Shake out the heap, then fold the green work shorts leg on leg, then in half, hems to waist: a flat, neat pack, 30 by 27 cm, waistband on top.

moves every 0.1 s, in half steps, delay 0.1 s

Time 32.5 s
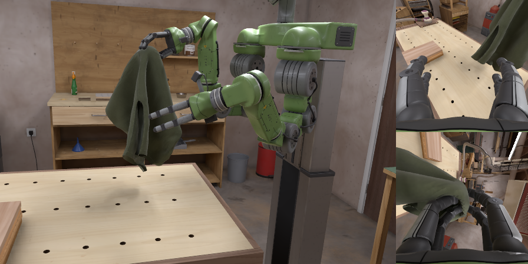C515 R454512570415534459469406485000t518497646i518514648m482512648r482495646e521565608 L482554492419542540544500590126t518574647i518426647m482426647r482574647e568572520

hold
hold
hold
hold
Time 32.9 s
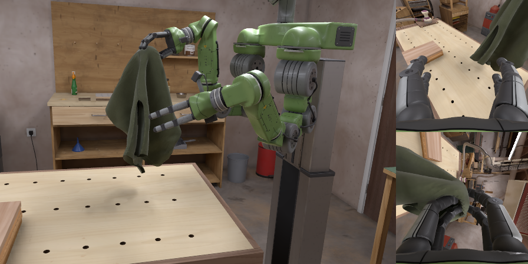C515 R454512570415534459469406485000t518497646i518514648m482512648r482495646e521565608 L482554492419542540544500590126t518574647i518426647m482426647r482574647e568572520

hold
hold
hold
hold
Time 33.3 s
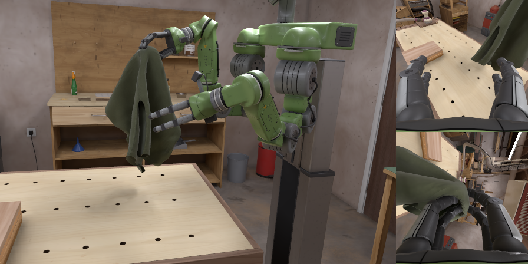C515 R454512570415534459469406485000t518497646i518514648m482512648r482495646e521565608 L482554492419542540544500590126t518574647i518426647m482426647r482574647e568572520

hold
hold
hold
hold
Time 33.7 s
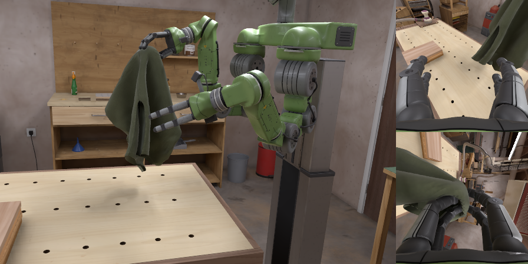C515 R454512570415534459469406485000t518497646i518514648m482512648r482495646e521565608 L482554492419542540544500590126t518574647i518426647m482426647r482574647e568572520

hold
hold
hold
hold
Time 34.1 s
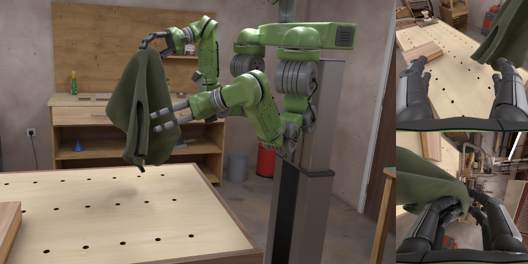C515 R454512570415534459469406485000t518497646i518514648m482512648r482495646e521565608 L482554492419542540544500590126t518574647i518426647m482426647r482574647e568572520

hold
hold
hold
hold
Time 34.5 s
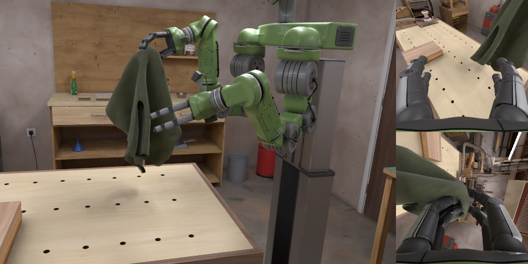C515 R454512570415534459469406485000t518497646i518514648m482512648r482495646e521565608 L482554492419542540544500590126t518574647i518426647m482426647r482574647e568572520

hold
hold
hold
hold
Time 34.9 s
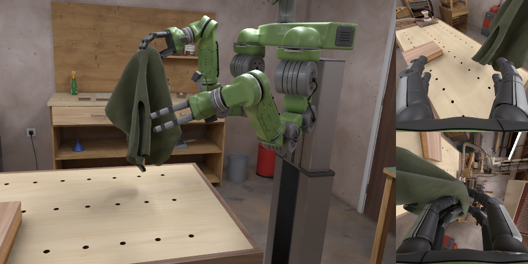C515 R454512570415534459469406485000t518497646i518514648m482512648r482495646e521565608 L482554492419542540544500590126t518574647i518426647m482426647r482574647e568572520

hold
hold
hold
hold
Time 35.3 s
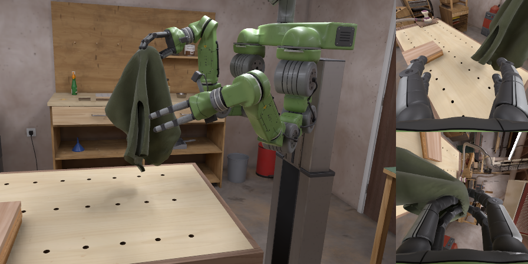C515 R454512570415534459469406485000t518497646i518514648m482512648r482495646e521565608 L482554492419542540544500590126t518574647i518426647m482426647r482574647e568572520

hold
hold
hold
hold
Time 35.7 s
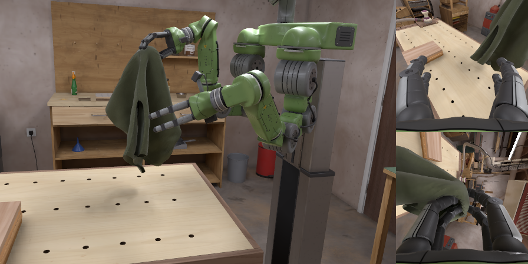C515 R454512570415534459469406485000t518497646i518514648m482512648r482495646e521565608 L482554492419542540544500590126t518574647i518426647m482426647r482574647e568572520

hold
hold
hold
hold
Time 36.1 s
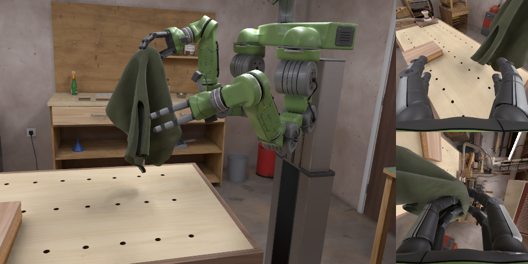C515 R454512570415534459469406485000t518497646i518514648m482512648r482495646e521565608 L482554492419542540544500590126t518574647i518426647m482426647r482574647e568572520

hold
hold
hold
hold
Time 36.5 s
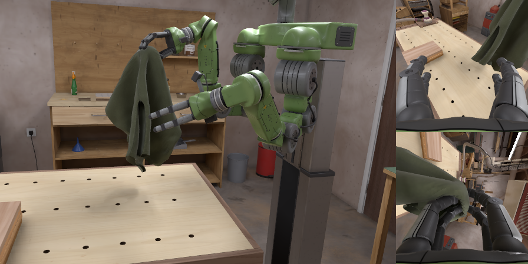C515 R454512570415534459469406485000t518497646i518514648m482512648r482495646e521565608 L482554492419542540544500590126t518574647i518426647m482426647r482574647e568572520

hold
hold
hold
hold
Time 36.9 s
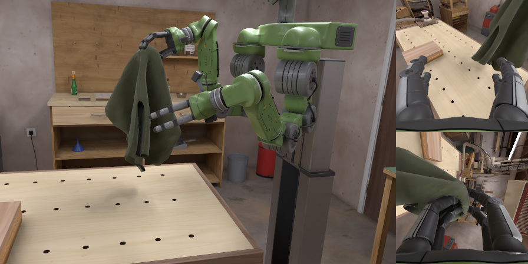C515 R454512570415534459469406485000t518497646i518514648m482512648r482495646e521565608 L482554492419542540544500590126t518574647i518426647m482426647r482574647e568572520

hold
hold
hold
hold
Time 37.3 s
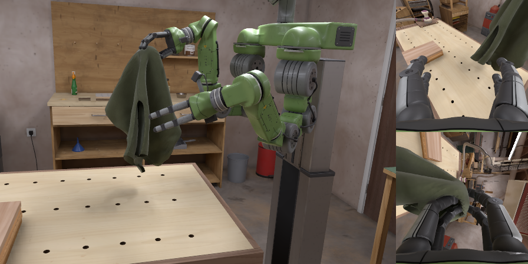C515 R454512570415534459469406485000t518497646i518514648m482512648r482495646e521565608 L482554492419542540544500590126t518574647i518426647m482426647r482574647e568572520

hold
hold
hold
hold
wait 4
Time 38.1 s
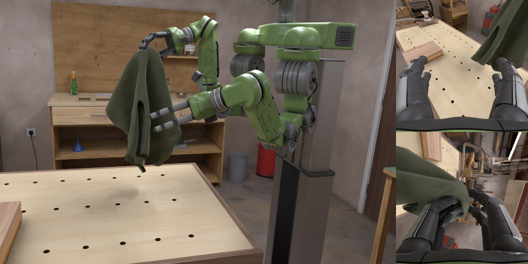C515 R454512570415534459469406485000t518497646i518514648m482512648r482495646e521565608 L482554492419542540544500590126t518574647i518426647m482426647r482574647e568572520

hold
hold
hold
hold
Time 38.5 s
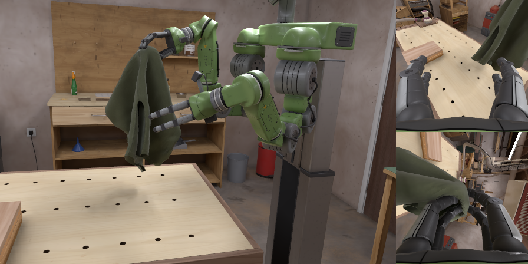C515 R454512570415534459469406485000t518497646i518514648m482512648r482495646e521565608 L482554492419542540544500590126t518574647i518426647m482426647r482574647e568572520

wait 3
R504498502500496500500
R506498500500492500500
R503500500497488500500
R504500499497484500500e487502515
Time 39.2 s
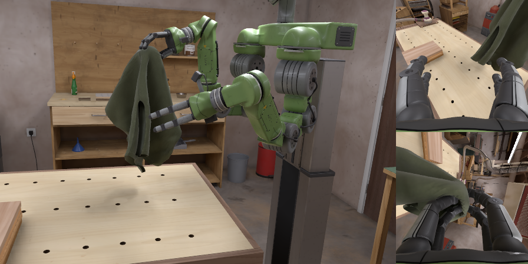C515 R454512570417534456470406483000t518497646i518514648m482512648r482495646e521565609 L482554492419542540544500590126t518574647i518426647m482426647r482574647e568572520

R504500499500480500500e480502514
R504500499500480500500
R504500496500480500500
R506500494499480501500
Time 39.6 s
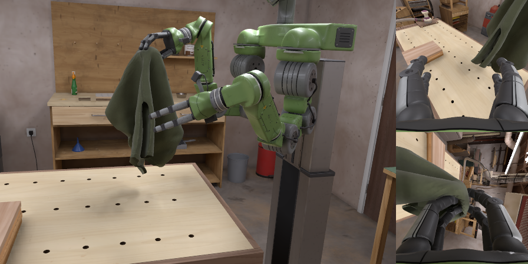C515 R454512568424534445472406480000t518497646i518514648m482512648r482495646e518565612 L482554492419542540544500590126t518574647i518426647m482426647r482574647e568572520

R506500497499478501500
R506500497500478500500
R504500496499480499500
R504500496499480499500
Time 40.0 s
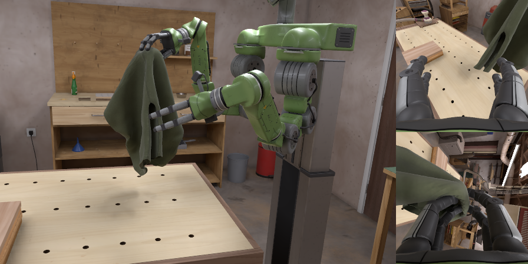C515 R455513567434534433476406475000t518497646i518514648m482512648r482495646e517565617 L482554493419542540544500590126t518574647i518426647m482426647r482574647e568572520

R504500496500480500500
R504498496499478501500
R504500496499478501500
R504500496500480500500
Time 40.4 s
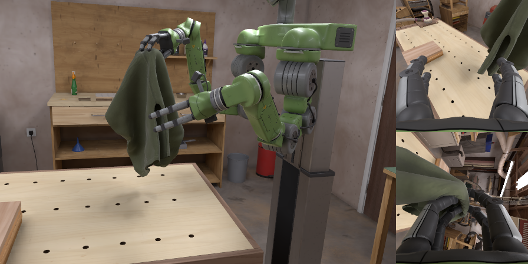C515 R456513565445534424480406472000t518497646i518514648m482512648r482495646e515565620 L482554492419542540544500590126t518574647i518426647m482426647r482574647e568572520

R504500496500480500500
R504500496500478500500
R503500494500478500500e480496508 Le499498499
R503500494500480500500
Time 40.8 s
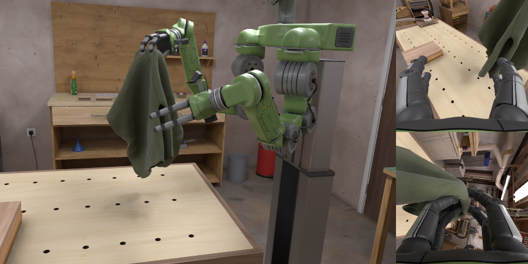C515 R457514563457534416485406469000t518497646i518514648m482512648r482495646e513563623 L482554493419542540544500590126t518574647i518426647m482426647r482574647e568572520

R504500496497480500500
R504500496497480500500
R506500494500480500500
R506500494500478500500
